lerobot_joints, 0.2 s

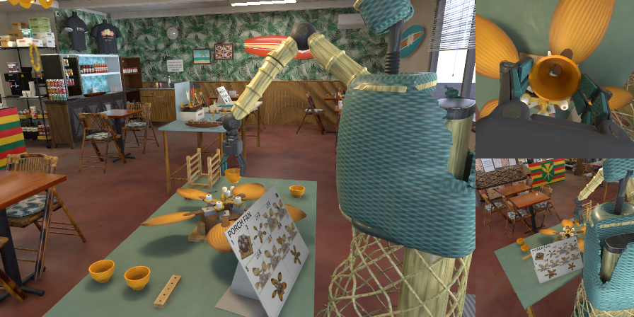R joints 131 0 30 103 -38 -39 125, 697 36 997, -1 -1 -100, -95 -30 1, 81. Torso joints 725. Base. Camera -289 1186 1491, 62 -74 -27, -77 -64 -2
{"j1.pos": 130.6, "j2.pos": -0.1, "j3.pos": 30.3, "j4.pos": 102.8, "j5.pos": -37.7, "j6.pos": -39.0, "j7.pos": 124.6, "grip.pos": 73, "t1.pos": 724.6, "forward.pos": 0.0, "left.pos": 0.0, "turn_left.pos": 0.0}

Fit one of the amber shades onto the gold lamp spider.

{"j1.pos": 129.5, "j2.pos": -3.4, "j3.pos": 34.2, "j4.pos": 98.2, "j5.pos": -36.2, "j6.pos": -42.2, "j7.pos": 123.2, "grip.pos": 72, "t1.pos": 723.9, "forward.pos": 0.0, "left.pos": 0.0, "turn_left.pos": 0.0}
